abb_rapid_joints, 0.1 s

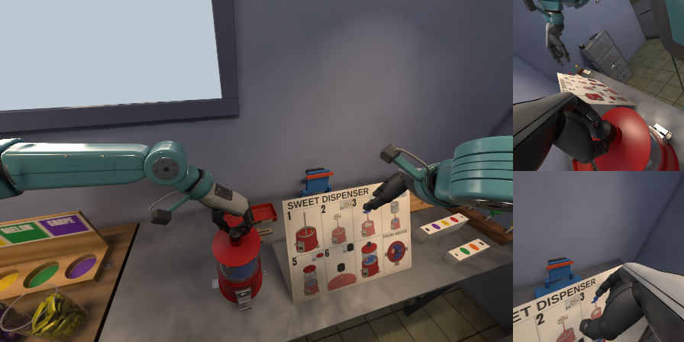R joints 110 70 -89 140 60 -92 122, 451 -270 312, 29 29 -91, 70 -72 0, 29, tips 16 17 124, 15 78 126, 7 44 74. L joints 109 40 -104 113 107 -45 -18, 424 56 232, 1 0 -100, -10 100 0, 16, tips 11 -34 122, 20 -70 126, 3 -59 123. Torso joints 305. Base. Camera 159 1 597, 82 0 -58, 0 -100 0
T_ROB_R: MoveAbsJ [110.0,69.9,-88.8,140.3,59.8,-92.4,122.0], vmax, fine, tool0;
T_ROB_R: g_MoveTo 28.9;
T_ROB_R: Set_thumb [15.6,16.6,124.3];
T_ROB_R: Set_index [15.4,77.6,125.5];
T_ROB_R: Set_middle [6.6,43.6,73.6];
T_ROB_L: MoveAbsJ [109.5,40.0,-104.1,113.2,106.5,-44.6,-18.0], vmax, fine, tool0;
T_ROB_L: g_MoveTo 15.9;
T_ROB_L: Set_thumb [11.2,-33.6,122.4];
T_ROB_L: Set_index [19.7,-70.2,125.6];
T_ROB_L: Set_middle [3.5,-58.6,123.5];
Set_torso [305.4];
Set_base [0.0,0.0,0.0];

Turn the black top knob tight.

T_ROB_R: MoveAbsJ [110.0,69.8,-88.8,140.6,59.8,-92.6,122.4], vmax, fine, tool0;
T_ROB_R: g_MoveTo 29.3;
T_ROB_R: Set_thumb [15.5,16.8,124.3];
T_ROB_R: Set_middle [6.6,43.6,73.7];
T_ROB_L: MoveAbsJ [100.9,35.6,-94.2,102.4,119.9,-61.2,-49.9], vmax, fine, tool0;
T_ROB_L: g_MoveTo 0.0;
T_ROB_L: Set_thumb [11.8,-49.5,116.9];
T_ROB_L: Set_index [20.4,-48.9,119.1];
T_ROB_L: Set_middle [4.1,-56.7,122.1];
Set_torso [306.3];
Set_base [-0.1,0.0,0.0];
